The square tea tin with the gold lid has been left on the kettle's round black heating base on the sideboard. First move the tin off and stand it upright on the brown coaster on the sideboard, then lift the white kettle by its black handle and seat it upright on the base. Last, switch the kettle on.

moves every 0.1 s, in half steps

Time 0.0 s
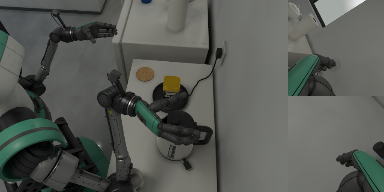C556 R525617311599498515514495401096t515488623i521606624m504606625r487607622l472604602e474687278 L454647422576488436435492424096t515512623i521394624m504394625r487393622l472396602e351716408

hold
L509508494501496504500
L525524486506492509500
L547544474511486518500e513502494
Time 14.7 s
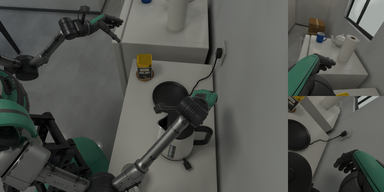C556 R547663336533594498521494597060t515509625i521584626m504584625r488585622l473587609e467653269 L468652433582558497496500400096t515513623i521394624m504394625r487393622l473399604e361678406

R502558456486476500500
R501538470490484500500
R500520486
hold
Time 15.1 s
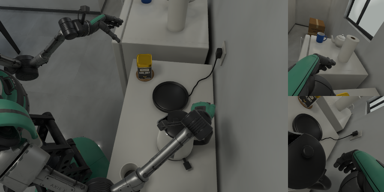C556 R547671331534594496512500599060t515509625i521584626m504584625r488585622l473587609e465653266 L468652433582558497496500400096t515513623i521394624m504394625r487393622l473399604e361678406

R500498500500500500500
hold
R500500500t500502500i500498500m500497500r500497500l500498500
R506512503t500504500i500496500m500495500r500495500l500496500
R509526506500498500500i500496500m500495500r500495500l500496500
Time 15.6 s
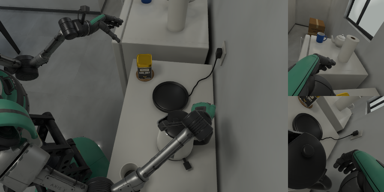C556 R548672331533594496511500599054t515512625i521582626m504581625r488582622l473584610e465653266 L468652433582557497497500400096t515513623i521394624m504394625r487393622l473399604e361678406

R513540506t500504500i500495500m500495500r500495500l500496500
R513546504t500504500i500495500m500495500r500495500l500496500
R510542500t500504500i500495500m500495500r500495500l500496500
R506528499t500504500i500494500m500495500r500495500l500496500
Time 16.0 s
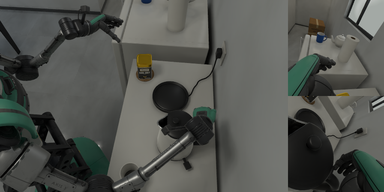C556 R550681332533594496511500599044t515516625i521576626m504575625r488576622l473579609e465655268 L468652433582558497497500400096t515513623i521394624m504394625r487393622l473399604e361678406

R502514500t500504500i500494500m500495500r500495500l500496500
Rt500504500i500494500m500495500r500495500l500496500
Rt500505500i500494500m500495500r500495500l500496500
Rt500505500i500494500m500495500r500495500l500496500
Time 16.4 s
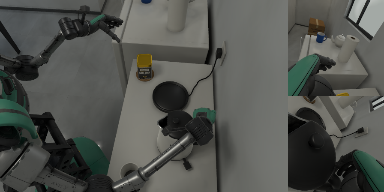C556 R550682332534594496511500599032t515521625i521568626m504569625r488570622l473574609e465655269 L468652433582557497497500400096t515513623i521394624m504394625r487393622l473399604e361678406

Rt500505500i500494500m500495500r500495500l500496500
Rt500505500i500494500m500495500r500495500l500496500
Rt500505500i500494500m500495500r500495500l500495500
Rt500505500i500494500m500495500r500495500l500495500
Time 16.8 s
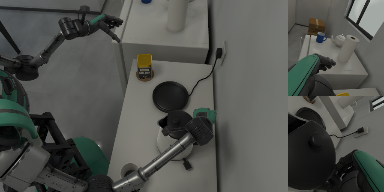C556 R550682332534594496511500599022t515526625i521562626m504563625r488564622l473569609e465655269 L468652433582558497496500400096t515513623i521394624m504394625r487393622l473399604e361678406

Rt499500500i500494500m500495500r500495500l500495500
Rt500509498i500495498m500498499r500493500l500493500
R498498498500508500500t502529490i499486494m500494497l500491500
R499498492500518500500t505545478i499478489m500490494
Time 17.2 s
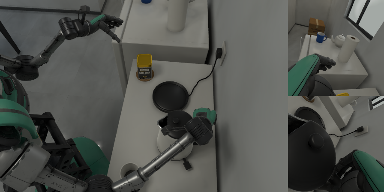C556 R550682332533594495514500599017t515529624i521559625m504562625r488557622l472559610e464656268 L468652433582558497497500400096t515513623i521394624m504394625r487393622l473399604e361678406

R496498487500532498500t507547474i499475487m501487493
R493496484500542498500i500473487m501484493r501491496
R491494484500548500500l500499500
R489494484500550500500i500474488
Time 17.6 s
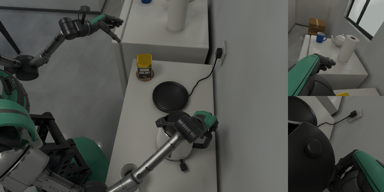C556 R549682328531594486542500591015t513529624i521557625m505562625r487558622l472557610e461658265 L469652433582558497496500400096t515513623i521394624m504394625r487393622l473399604e361678406

R486494485498552500500t509546474i498476488e484518501
R484492487498552500500
R482492489500552500500t511548473i498478489m500485494
R482492489500552500500
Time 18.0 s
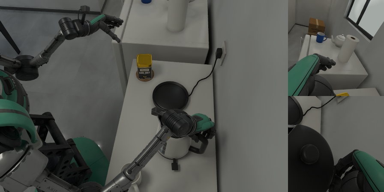C556 R545682324524594477571500571016t512528624i521556625m505562625r487558622l472556610e458661265 L468652433582558497496500400096t515513623i521394624m504394625r487393622l473399604e361678406

R480492486498554500500
R478492486498554500500
R476490486498552500500
R474490485498552500500
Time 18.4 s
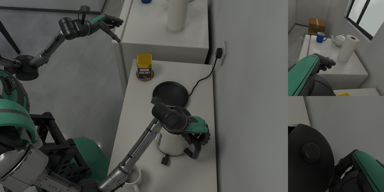C556 R540682321514594469591500542016t512528624i520556625m504562625r487558622l472556610e456664268 L468652433582558497497500400096t515513623i521394624m504394625r487393622l473399604e361678406

R476490488500548500500
R479490490500542500500t512548473
R485490493498532500500
R491490494498522500500
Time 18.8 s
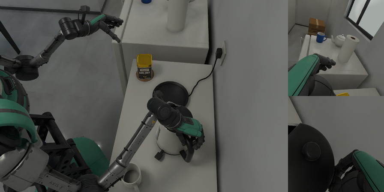C556 R536683319507594467598500519016t513528624i520556625m504562625r487558622l472556610e455667271 L468652433582558497497500400096t515513623i521394624m504394625r487393622l473399604e361678406

R496490497
hold
R500490500
hold
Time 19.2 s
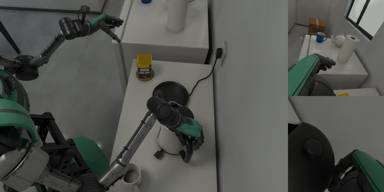C556 R535682319505594467599500516016t514528624i520557625m504562625r487557622l472556610e455667272 L469652433582558497496500400096t515513623i521394624m504394625r487393622l473399604e361678406

Rt509539482i499483492m500489495r501493497
Rt503514497i500494498m500496499r500498499
Rt499499500i501500500m500501500r500501500l500501500
Rt499498500i501500500m500501500r500503500l500502500
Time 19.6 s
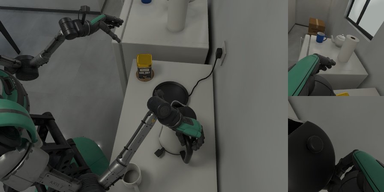C556 R536682318505594466599500515018t514527625i520559626m504562626r487556622l472557610e455667272 L469652433582558497496500400096t515513623i521394624m504394625r487393622l473399604e361678406

Rt499498499i500500499m500502499r500504501l500503500
Rt499499499i500500499m500502500r500504500l500503500
Rt500497499i500505499m500506500r500507500l500507500
Rt501493500i500512499m500511500r500513500l500514500
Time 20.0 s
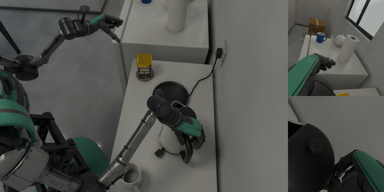C556 R535681319505594467599500515025t513524624i521562625m504566625r487562622l472561610e455667272 L468652433582558497497500400096t515513623i521394624m504394625r487393622l473399604e361678406

Rt501490500i500519499m500515500r501512500l500518500
Rt501488500i500517500m500515500r501514500l500516500
Rt501492500m500509500r500512499l501511499
Rm500503500l500507499
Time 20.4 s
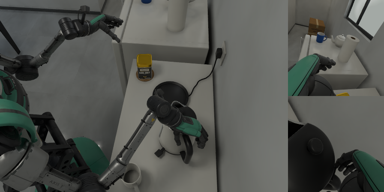C556 R535681319505594466599500515056t515512624i521582625m504583625r487581622l473582609e455667272 L468652433582558497497500400096t515513623i521394624m504394625r487393622l473399604e361678406

Rr500504500
hold
hold
hold
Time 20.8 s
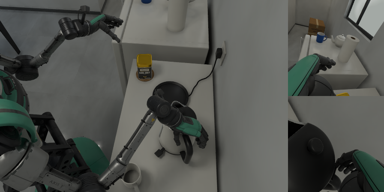C556 R535681319505594466599500515057t515511624i521583625m504583625r487583622l472584609e455667272 L468652433582558497497500400096t515513623i521394624m504394625r487393622l473399604e361678406

R499478504
R499454506502500500500
R493440503514502500500
R487442496528504501500
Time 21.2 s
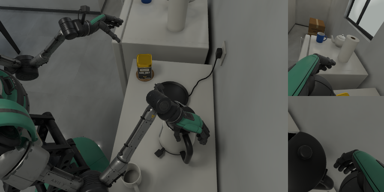C556 R534673320505596473599499514057t515511624i521583625m504582625r487583622l472584609e457665274 L468652433582558497497500400096t515513623i521394624m504394625r487393622l473399604e361678406

R480458486544506502500
R478476478555506502500
R479490472561506501500
R483496469561506501500
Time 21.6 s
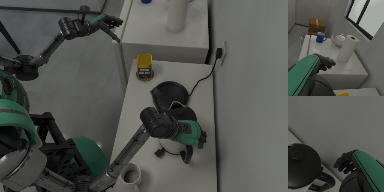C556 R530668316504599512599495509057t515511624i521583625m504582625r487583622l472584609e449671271 L468652433582557497496500400096t515513623i521394624m504394625r487393622l473399604e361678406

R489502468560508503500
R495508471560508503500
R501518470560508503500
R506524468561506501500
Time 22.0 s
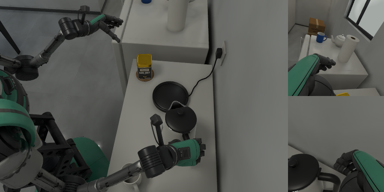C556 R529669312504588548600494502057t515511624i521583625m504582625r487583622l472584609e436679274 L468652433582557497496500400096t515513623i521394624m504394625r487393622l473399604e361678406

R511530470561506501500
R515536470561508501500e461514513
R521542471560508503500e469506492
R526548470560508503500e480502486
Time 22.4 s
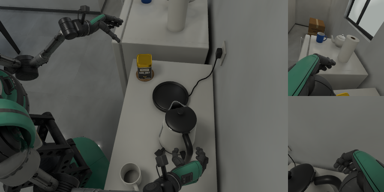C556 R533677306507555583600496494057t515511624i521583625m504582625r487583622l472584609e427682277 L468652433582557497496500400096t515513623i521394624m504394625r487393622l473399604e361678406

R530550471559506500500e492500490
R531550473553506501500e506500501
R529542477544506502500e516500515
R523534484536506500500e520498522
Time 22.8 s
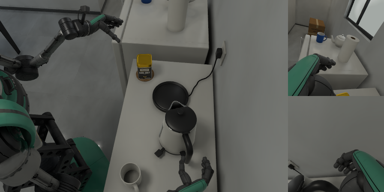C556 R539685301510525596599499490057t515511624i521583625m504582625r487583622l472584609e428682277 L468652433582558497497500400096t515513623i521394624m504394625r487393622l473399604e361678406

R516524491524504500500
R509516494516502501500
R505508497
hold
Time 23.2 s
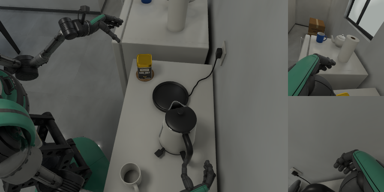C556 R541688300512512599599500488057t515511624i521583625m504582625r487583622l472584609e431681280 L468652433582558497497500400096t515513623i521394624m504394625r487393622l473399604e361678406

hold
hold
Rt504503501i501503500m500501500
Rt530519499i501516499m500512502r500504500l500501500
Rt551542486i503536491m500534499r499514500l497508498
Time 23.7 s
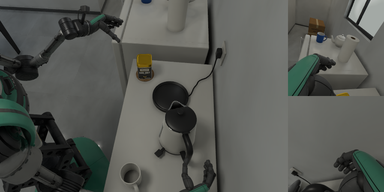C556 R541688300512512599599501488056t518512625i521585625m504583625r487583622l472584609e431681280 L468652433582558497497500400096t515513623i521394624m504394625r487393622l473399604e361678406

Rt549562468i504547481m500554488r497538494l493520492
Rt519570455i504541476m500554477r496552480l490529484
Rt487557462i503523483m500536478r496544477l492525483
Rt485530479i502510490m500515488l495516487
